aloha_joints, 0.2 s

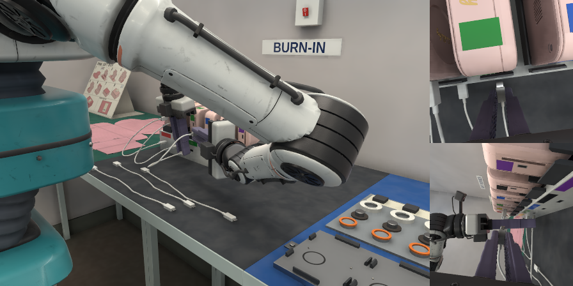R joints 50 40 -90 92 -152 -26 -64, 479 46 126, 32 95 1, 0 1 -100, 12. L joints 91 34 -112 92 -99 63 -119, 528 170 45, 17 0 -99, -1 -100 0, 15. Torso joints 387. Base. Camera -84 -599 349, 67 69 -28, 72 -70 0
[1.594, 0.586, -1.960, 1.604, -1.726, 1.104, -2.075, 0.12, 0.873, 0.694, -1.564, 1.614, -2.644, -0.446, -1.121, 0.09, 0.387, 0.000, 0.000, 0.000]

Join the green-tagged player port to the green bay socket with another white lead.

[1.594, 0.582, -1.958, 1.594, -1.720, 1.105, -2.091, 0.00, 0.874, 0.694, -1.564, 1.614, -2.645, -0.445, -1.120, 0.00, 0.387, 0.000, 0.000, 0.000]
